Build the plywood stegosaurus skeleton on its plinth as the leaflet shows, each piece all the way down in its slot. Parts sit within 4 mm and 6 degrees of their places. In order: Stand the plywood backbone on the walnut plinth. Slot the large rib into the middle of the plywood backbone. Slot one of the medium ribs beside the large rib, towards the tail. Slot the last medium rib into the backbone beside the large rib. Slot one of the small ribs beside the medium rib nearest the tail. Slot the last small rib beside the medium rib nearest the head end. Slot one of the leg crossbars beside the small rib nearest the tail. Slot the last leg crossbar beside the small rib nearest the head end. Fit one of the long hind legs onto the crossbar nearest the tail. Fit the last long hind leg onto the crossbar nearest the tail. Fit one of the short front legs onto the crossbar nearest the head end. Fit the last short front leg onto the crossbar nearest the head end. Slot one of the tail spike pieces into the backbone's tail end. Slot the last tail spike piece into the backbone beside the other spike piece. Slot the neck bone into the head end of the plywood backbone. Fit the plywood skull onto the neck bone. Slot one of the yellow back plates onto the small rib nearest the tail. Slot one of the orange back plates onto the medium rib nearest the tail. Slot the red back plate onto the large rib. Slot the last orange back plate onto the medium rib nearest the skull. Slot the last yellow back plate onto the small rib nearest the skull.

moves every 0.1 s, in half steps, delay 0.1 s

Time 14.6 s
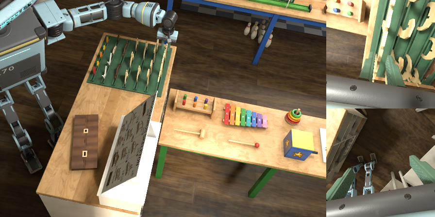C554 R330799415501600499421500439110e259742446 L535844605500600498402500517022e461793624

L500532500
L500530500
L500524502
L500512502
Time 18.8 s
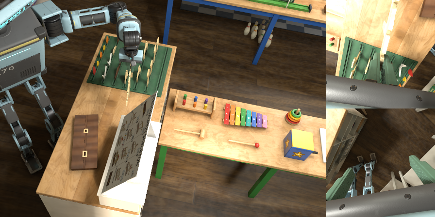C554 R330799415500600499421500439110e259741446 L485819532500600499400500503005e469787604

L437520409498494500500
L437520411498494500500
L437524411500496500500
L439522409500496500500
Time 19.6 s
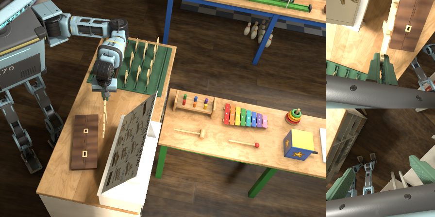C554 R330799415500600499421500439110e259741446 L458829492500600500400500496005e470785567

L439522409500494500500
L439524409498496500500
L440524416498496500500e465504413
L445522423500496500500e462502421
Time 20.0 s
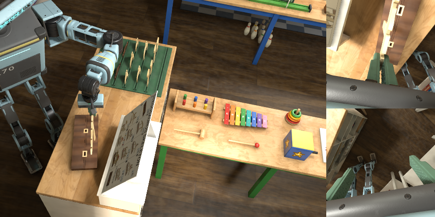C554 R330799415500600499421500439110e259741446 L445834473500600500400500492005e464787547

L455522436500496500500e466506436
L470526457
L485528477
L495528493
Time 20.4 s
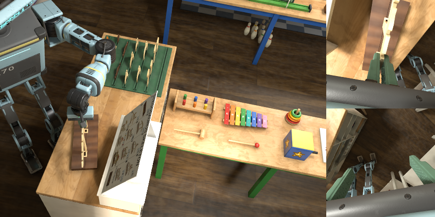C554 R330799414500600499421500439110e259741446 L437839462500600500400500490005e458789536

L498522500
L500512500
L500502500
hold
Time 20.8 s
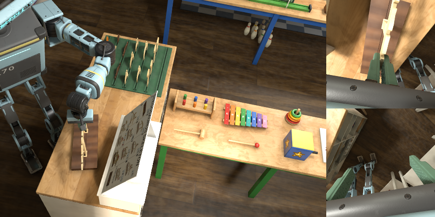C554 R330799415501600499421500439110e259741446 L437842462500600500400500490005e458791536

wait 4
L502498500
hold
hold
hold
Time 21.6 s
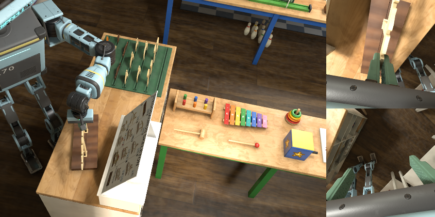C554 R330799415501600499421500439110e259741446 L438842462500600500400500490005e458791536

L496506501
L492510501
L491512503
L492510501
L496508501
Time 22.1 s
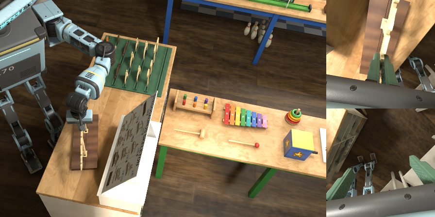C554 R330799415501600499421500439110e259741446 L436844463500600500400500490005e458792536

hold
hold
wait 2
L500502500
L500512500
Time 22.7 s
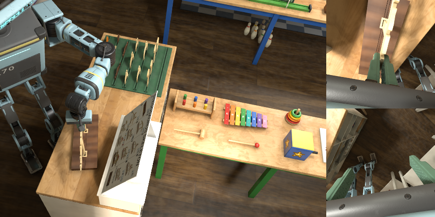C554 R330799415501600499421500439110e259741446 L436845463500600500400500490005e458792536

L500522500
L500526500
L500524500
L500514500
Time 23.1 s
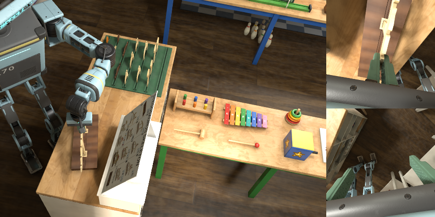C554 R330799415500600499421500439110e259741446 L436850463500600500401500490005e458795536

hold
hold
hold
L500502500500500500517
hold
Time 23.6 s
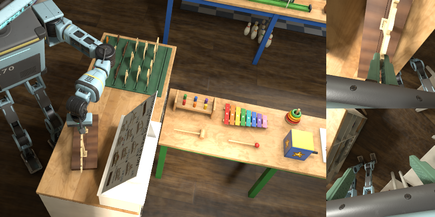C554 R330799415501600499421500439110e259741446 L436851463500600500400500490014e458795536

hold
hold
L500496500
L500482500
